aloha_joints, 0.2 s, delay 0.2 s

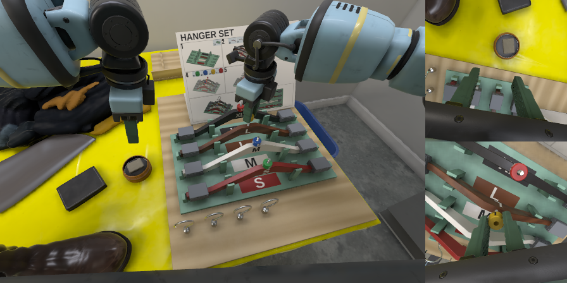R joints 123 24 -97 81 -85 86 6, 573 -120 164, -1 0 -100, 78 -63 0, 21. L joints 129 31 -93 103 98 -103 -7, 479 160 225, -4 22 -98, 98 20 0, 48. Torso joints 387. Base. Head -2 52. Camera 197 -3 532, 61 -2 -79, -4 -100 0
[2.256, 0.539, -1.630, 1.796, 1.708, -1.793, -0.124, 0.44, 2.152, 0.418, -1.690, 1.421, -1.475, 1.508, 0.104, 0.19, 0.387, 0.000, 0.000, 0.000, -0.036, 0.909]

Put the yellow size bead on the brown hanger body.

[2.256, 0.539, -1.630, 1.796, 1.708, -1.793, -0.125, 0.44, 2.132, 0.418, -1.697, 1.422, -1.491, 1.489, 0.105, 0.00, 0.387, 0.000, 0.000, 0.000, -0.035, 0.909]
